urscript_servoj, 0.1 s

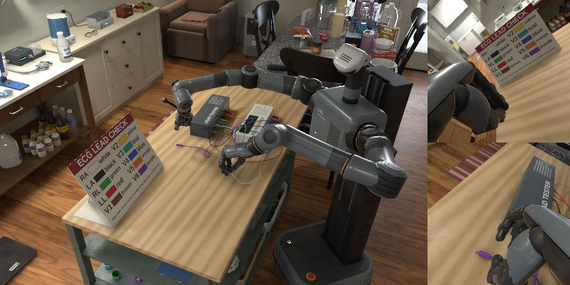R joints 82 62 -80 50 -106 96 -41, 662 -436 117, 32 0 -95, -62 -76 -21, 11, tips 18 27 108, 26 66 109, 6 44 74, -13 40 66. L joints 82 81 -62 117 84 -52 31, 613 141 293, 17 -11 -98, -84 51 -20, 0, tips 14 -41 121, 24 -50 125, 6 -51 125, -13 -51 121. Torso joints 569. Base. Camera 992 1120 1129, -26 -78 -57, -95 31 0
servoj([1.4244, 1.0785, -1.4050, 0.8747, -1.8516, 1.6821, -0.7149]) # right
rq_move(225) # right
set_thumb([0.018, 0.027, 0.108]) # right
set_index([0.026, 0.066, 0.109]) # right
set_middle([0.006, 0.044, 0.074]) # right
set_ring([-0.013, 0.040, 0.066]) # right
servoj([1.4261, 1.4158, -1.0810, 2.0410, 1.4658, -0.9133, 0.5369]) # left
rq_move(255) # left
set_thumb([0.014, -0.041, 0.121]) # left
set_index([0.024, -0.050, 0.125]) # left
set_middle([0.006, -0.051, 0.125]) # left
set_ring([-0.013, -0.051, 0.121]) # left
set_torso([0.569])
set_base([0.000, 0.000, 0.0000])

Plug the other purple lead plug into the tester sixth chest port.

servoj([1.4104, 1.0524, -1.4150, 0.8516, -1.8630, 1.6744, -0.6940]) # right
rq_move(226) # right
set_ring([-0.013, 0.040, 0.067]) # right
servoj([1.4256, 1.4144, -1.0815, 2.0384, 1.4664, -0.9128, 0.5349]) # left
set_thumb([0.015, -0.041, 0.121]) # left
set_index([0.024, -0.053, 0.125]) # left
set_middle([0.006, -0.051, 0.124]) # left
set_base([0.000, 0.000, -0.0002])
